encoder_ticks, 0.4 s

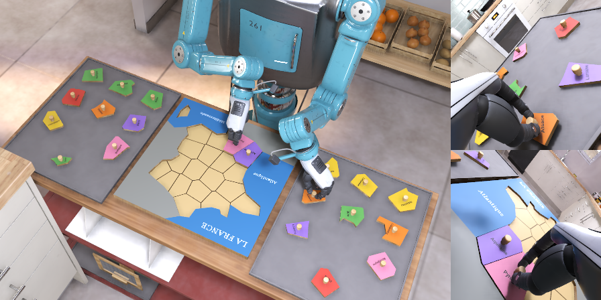R joints 33 4 -62 115 -10 -101 54, 405 26 39, 4 -1 -100, 99 11 4, 2, tips 16 35 124, 17 58 126, 7 45 62. L joints 27 -1 -6 107 -40 -113 63, 479 302 42, 0 0 -100, -22 -97 0, 2, tips 15 -34 124, 16 -58 125, 7 -44 71. Torso joints 264. Base. Camera 1258 395 1281, -52 -25 -81, -45 90 1
2423,2096,1345,3362,1934,896,2658,2,16,35,124,17,58,126,7,45,62,2353,2034,1979,3262,1593,761,2769,2,15,-34,124,16,-58,125,7,-44,71,264,0,0,2048

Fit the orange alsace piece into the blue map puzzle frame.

2422,2096,1344,3361,1933,898,2659,0,16,43,122,17,50,123,6,45,62,2381,2002,2003,3290,1544,739,2700,0,16,-42,122,17,-50,123,7,-44,68,264,0,0,2048
